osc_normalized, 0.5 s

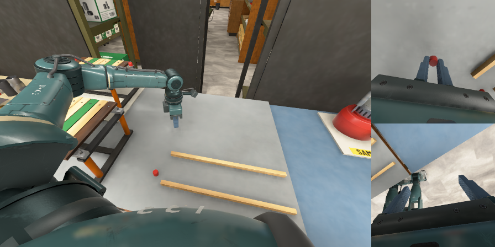R 329 -378 260, 0 0 -100, 0 -100 0, 110. L 491 313 44, 0 0 -100, -77 -63 0, 19. Base. Head 30 45. Camera 100 40 510, 62 35 -70, 49 -87 0

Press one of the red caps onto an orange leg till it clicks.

[0.000, 0.000, 0.000, 0.000, 0.000, 0.000, -1.00, 0.001, 0.002, 0.570, 0.000, 0.000, 0.000, 1.00, 0.000, 0.000, 0.000, 0.000, 0.000]
